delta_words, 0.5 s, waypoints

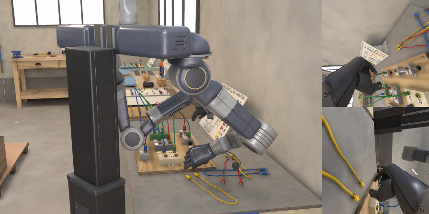R 118 615 1385, -41 70 58, -86 -8 -50, 14, tips 15 26 125, 15 67 125, 7 44 75, -9 40 66, -22 39 59. L 159 434 1514, -34 75 57, -81 8 -59, 14, tips 15 -27 124, 16 -67 125, 7 -43 74, -10 -40 66, -21 -39 59. Base. Camera 1524, 0 25 97, 100 1 0

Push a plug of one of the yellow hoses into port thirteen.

R right 1 down 4 tipaway 0 open 1t500500500i500500500m500500500r500500499l500500500 L left 4 down 19 away 1 tipaway 3 cw 4 tipleft 2 close 1t500500500i500500500m500500500r500500500l500500500 B500500500
